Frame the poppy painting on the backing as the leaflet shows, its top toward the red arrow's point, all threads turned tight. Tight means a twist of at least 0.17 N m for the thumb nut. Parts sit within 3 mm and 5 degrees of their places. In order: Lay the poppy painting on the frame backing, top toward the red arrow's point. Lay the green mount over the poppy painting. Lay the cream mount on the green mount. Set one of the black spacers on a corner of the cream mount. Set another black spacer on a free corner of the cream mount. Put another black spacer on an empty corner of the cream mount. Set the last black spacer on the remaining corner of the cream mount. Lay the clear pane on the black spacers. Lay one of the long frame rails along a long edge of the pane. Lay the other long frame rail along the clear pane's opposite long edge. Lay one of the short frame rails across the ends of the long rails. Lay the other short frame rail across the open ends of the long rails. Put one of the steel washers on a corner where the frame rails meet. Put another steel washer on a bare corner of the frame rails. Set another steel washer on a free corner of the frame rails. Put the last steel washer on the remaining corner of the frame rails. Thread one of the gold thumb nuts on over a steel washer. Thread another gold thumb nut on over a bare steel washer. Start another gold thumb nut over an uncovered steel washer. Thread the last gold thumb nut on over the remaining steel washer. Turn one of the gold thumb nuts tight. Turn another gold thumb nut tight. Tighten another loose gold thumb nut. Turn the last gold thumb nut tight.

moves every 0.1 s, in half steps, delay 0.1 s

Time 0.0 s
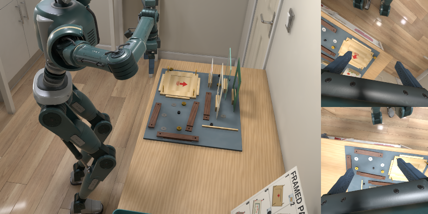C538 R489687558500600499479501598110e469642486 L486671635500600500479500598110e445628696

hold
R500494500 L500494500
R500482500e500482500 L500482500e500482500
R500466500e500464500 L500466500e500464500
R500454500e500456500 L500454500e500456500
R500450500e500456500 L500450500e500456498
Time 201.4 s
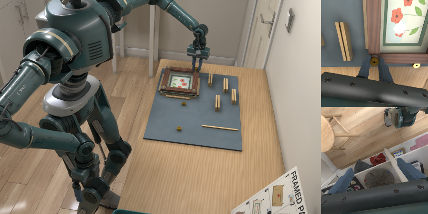C538 R438749446500600500534500594110e390646413 L551736636500600501411500546021e490645661

L502502504502606500500
L502502504502608500500
L502502504500610500500e502496500
L502502504500600500500
L502502502500562498500
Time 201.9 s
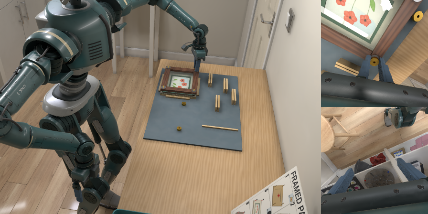C538 R438749446500600500534500594110e390646413 L551736636499600501494499600021e490645661

L502502502500522498500
hold
hold
L502502502500498500510
L502502502500498500508
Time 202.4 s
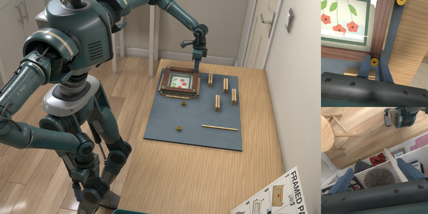C538 R438749446500600500534500594110e390646413 L551736637500600501522499597021e490645661

hold
hold
L500498500
L498484500500496500500
L492470503500488500506
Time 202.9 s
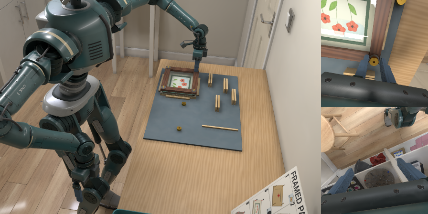C538 R438749446500600500534500594110e390646413 L551735637500600501521499598029e490645661

L481470508500470500500
L471480514500450500500
L460492519500430500500
L450500522500416500500
L444504523500408500500
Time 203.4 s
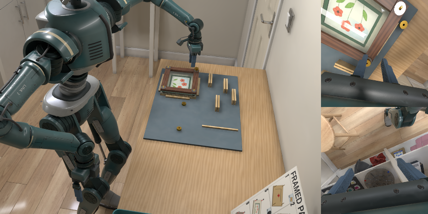C538 R438749446500600500534500594110e390646413 L543731640500600501476499597035e482644665

L443506525500404500500
L443506525500404500500
L444506523498406500500e450494516
Re496500501 L443506525498404500500e443498515
L445508525500406500500e449496512
